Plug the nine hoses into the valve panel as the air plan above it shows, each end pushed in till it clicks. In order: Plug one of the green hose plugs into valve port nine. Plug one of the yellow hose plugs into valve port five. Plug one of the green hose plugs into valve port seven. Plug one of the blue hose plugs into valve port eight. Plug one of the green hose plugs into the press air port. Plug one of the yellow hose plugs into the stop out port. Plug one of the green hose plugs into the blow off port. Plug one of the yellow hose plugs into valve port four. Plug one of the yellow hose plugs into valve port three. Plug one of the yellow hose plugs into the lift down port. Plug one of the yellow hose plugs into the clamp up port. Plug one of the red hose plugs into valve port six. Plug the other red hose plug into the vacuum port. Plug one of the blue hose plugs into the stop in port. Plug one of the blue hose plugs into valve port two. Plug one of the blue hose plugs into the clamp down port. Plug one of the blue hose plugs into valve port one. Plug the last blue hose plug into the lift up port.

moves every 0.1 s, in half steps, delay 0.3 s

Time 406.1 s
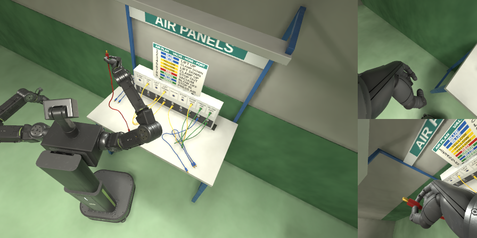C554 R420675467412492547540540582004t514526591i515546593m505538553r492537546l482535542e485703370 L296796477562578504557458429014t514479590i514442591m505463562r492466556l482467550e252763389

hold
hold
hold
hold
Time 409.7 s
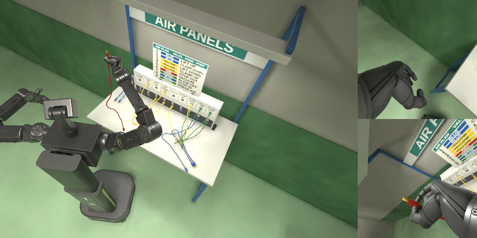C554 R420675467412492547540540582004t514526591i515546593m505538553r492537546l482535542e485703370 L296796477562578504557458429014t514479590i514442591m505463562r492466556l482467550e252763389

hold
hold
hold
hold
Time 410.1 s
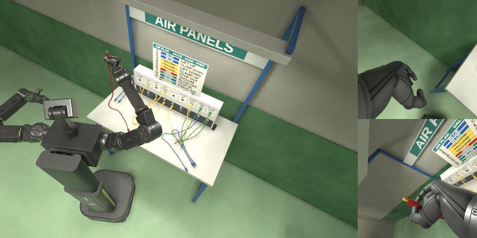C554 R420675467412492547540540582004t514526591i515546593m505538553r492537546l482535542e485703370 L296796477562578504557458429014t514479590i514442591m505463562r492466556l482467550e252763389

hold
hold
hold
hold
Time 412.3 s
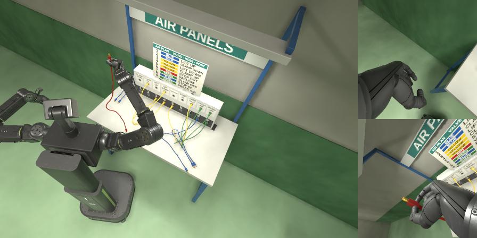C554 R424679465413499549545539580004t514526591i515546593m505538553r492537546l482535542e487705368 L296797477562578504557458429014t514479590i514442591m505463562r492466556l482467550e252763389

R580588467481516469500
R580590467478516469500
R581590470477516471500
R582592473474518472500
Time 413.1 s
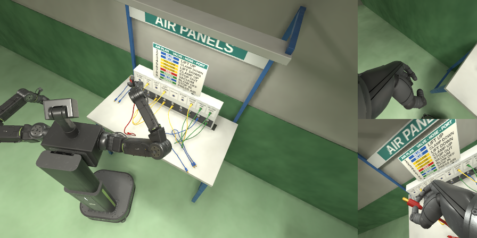C554 R452710456428537559570535563003t514526591i515546593m505538553r492537546l482535542e499725359 L296796477562578504557458429014t514479590i514442591m505463562r492466556l482467550e252763389

R577596481465522489500e471480454
R579598482463522493500e466470463
R580598485463522493500e467466472
R581600486463522496500e473468483
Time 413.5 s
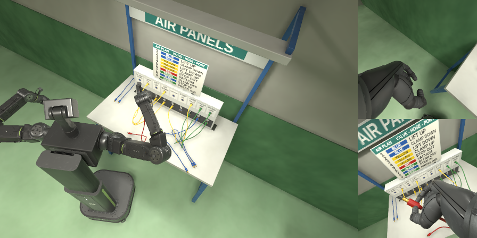C554 R466727453439554558579539547003t514526591i515546593m505538553r492537546l482535542e499729354 L296796477562578504557458429014t514479590i514442591m505463562r492466556l482467550e252763389

R580598485464522498500
R578600488465522501500
R574604491469522503500
R567610499473524508500
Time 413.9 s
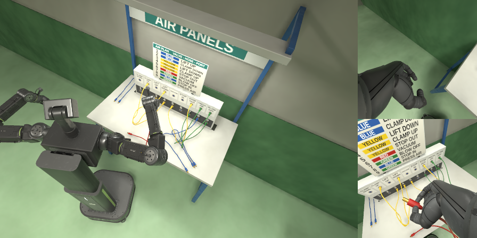C554 R479745451447567552585544529003t514526591i515546593m505538553r492537546l482535542e494724349 L296796477562578504557458429014t514479590i514442591m505463562r492466556l482467550e252763389

R562612505476526510500
R556614511481528514500
R555618512482530515500
R552618513486530517500
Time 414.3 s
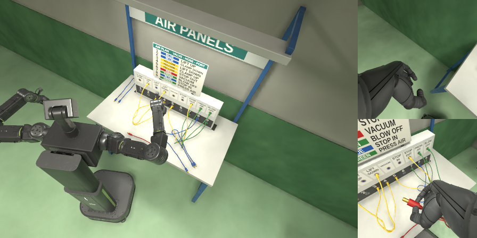C554 R491763450451574546586551510003t513526591i515546593m505538553r492537546l482535542e494723351 L296796477562578504557458429014t514479590i514442591m505463562r492466556l482467550e252763389

R554618514487530515500
R550616521491530516500
R548614529497530514500
R544608543506530510500
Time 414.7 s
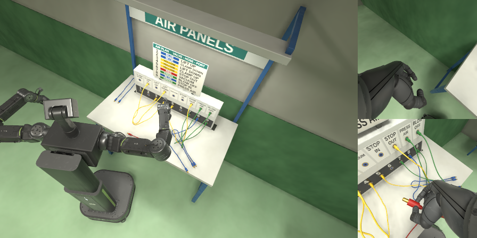C554 R500782453451574546580559491003t513527591i515546593m505538553r492537546l482535542e499725358 L296796477562578504557458429014t514479590i514442591m505463562r492466556l482467550e252763389

R542604556513530505500
R539600565518532501500
R539598570519532499500
R538596572517532498500
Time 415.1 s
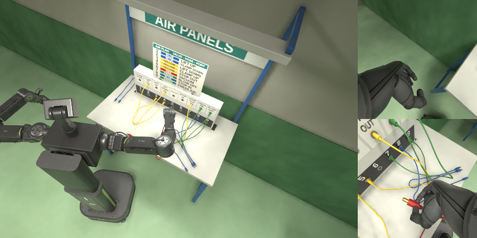C554 R508801459453570553572565478003t513526591i515546593m505538553r492537546l482535542e505733367 L296796477562578504557458429014t514479590i514442591m505463562r492466556l482467550e252763389

R539594573515528494500
R540592575508522491500
R544590577501516487500
R545584580495512484500
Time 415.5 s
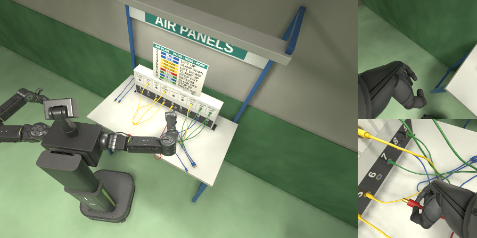C554 R515818472463564567568568472003t513526591i515546593m505538553r492537546l482535542e509748376 L296796477562578504557458429014t514479590i514442591m505463562r492466556l482467550e252763389

R545576580493510484500
R541560578492506486500
R539544573494504490500
R535526568
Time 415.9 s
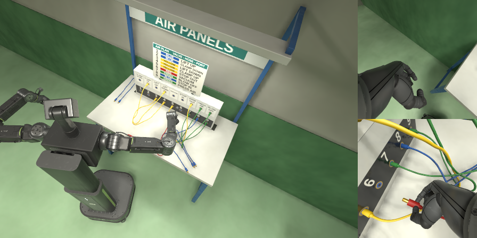C554 R522833485473566570570564467003t513526591i515546593m505538553r492537546l482535542e509771387 L296796477562578504557458429014t514479590i514442591m505463562r492466556l482467550e252763389

R533514560
R526506547
R520504534
hold
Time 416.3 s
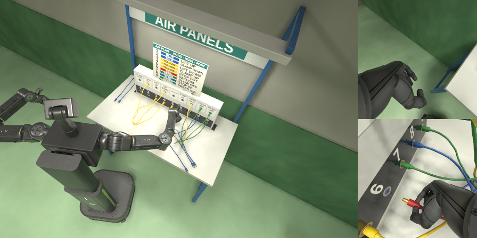C554 R529841498477570568572559464003t513526591i515546593m505538553r492537546l482535542e503785403 L296796477562578504557458429014t514479590i514442591m505463562r492466556l482467550e252763389

hold
R503498499t505521487i506478482
R501498498501502498500t504516491i504482486m500501499
R501498498t503511494i503486490
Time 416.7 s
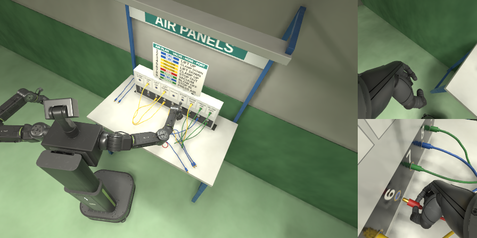C554 R532841504477570568572559463003t513526591i515547593m505538553r492537546l482535542e498788412 L296796477562578504557458429014t514479590i514442591m505463562r492466556l482467550e252763389

Ri503487491
hold
Rm500500501
hold
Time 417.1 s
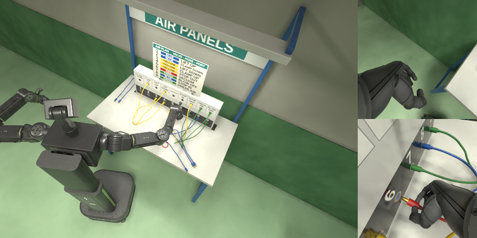C554 R532841504478570568572559463004t515526591i516546593m505538552r492537546l482535542e498788412 L296796477562578504557458429014t514479590i514442591m505463562r492466556l482467550e252763389

R502498497
hold
hold
hold
hold
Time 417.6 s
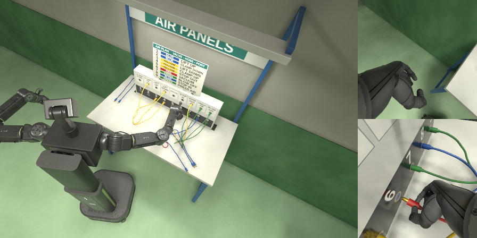C554 R532841504478570568572558463004t515525591i515546593m505538552r492537546l482535542e498788412 L296796477562578504557458429014t514479590i514442591m505463562r492466556l482467550e252763389

hold
R500500500
R501504503
R500506504
R501506507
R501504507
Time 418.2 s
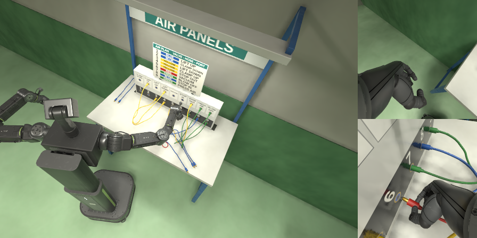C554 R532841504478570568572559463004t515525591i515546593m505538552r492537546l482535542e498788412 L296796477562578504557458429014t514479590i514442591m505463562r492466556l482467550e252763389

R504500509
R506500510
R506498510
R504498509
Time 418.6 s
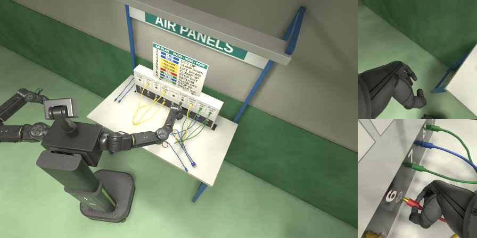C554 R533843505478570568572559463004t515525591i515546593m505538552r492537546l482535542e497788414 L296796477562578504557458429014t514479590i514442591m505463562r492466556l482467550e252763389

R503498506
R499498497t501514493i503485489
Rt502515493i504484489
hold
